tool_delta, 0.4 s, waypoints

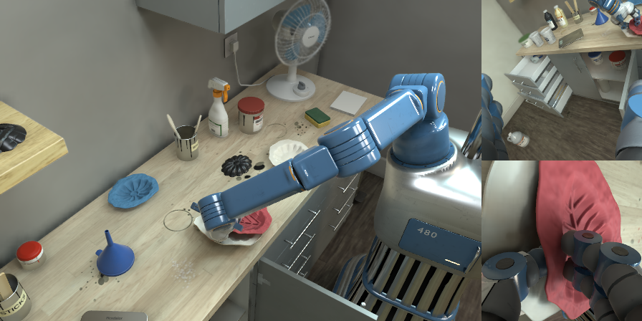R -22 860 717, 10 83 55, 45 -53 72, 0, tips 0 -12 114, 15 8 115, -15 11 116. L 521 581 439, -97 23 -7, 4 42 91, 115, tips 0 72 116, 15 -71 117, -15 -71 117. Camera 912, 1 66 75, 100 -1 0

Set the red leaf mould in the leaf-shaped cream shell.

R495522513506519470500t500508495i499496497m502493497 L500500500
